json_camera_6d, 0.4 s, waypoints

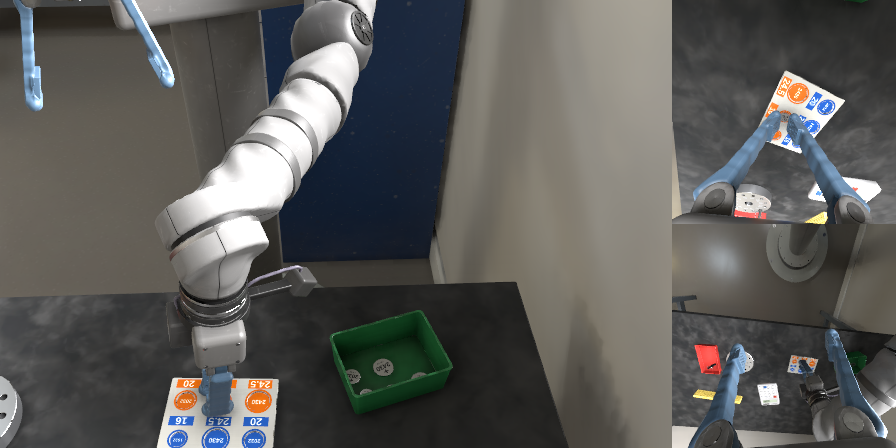R -258 -153 707, 0 72 69, 95 -22 23, 124. L -136 193 731, -11 74 66, 27 66 -70, 11. Camera 1485, 0 -72 -69
{"right": {"position": [-0.258, -0.153, 0.707], "rotation": [-0.316, -0.655, 0.687, 0.949, -0.222, 0.225], "gripper": 0.124}, "left": {"position": [-0.136, 0.193, 0.731], "rotation": [0.956, -0.103, 0.275, 0.272, 0.664, -0.696], "gripper": 0.011}}

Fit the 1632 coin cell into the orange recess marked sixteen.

{"right": {"position": [-0.258, -0.152, 0.707], "rotation": [-0.316, -0.654, 0.687, 0.949, -0.222, 0.225], "gripper": 0.124}, "left": {"position": [-0.136, 0.194, 0.730], "rotation": [0.956, -0.102, 0.276, 0.272, 0.665, -0.696], "gripper": 0.026}}
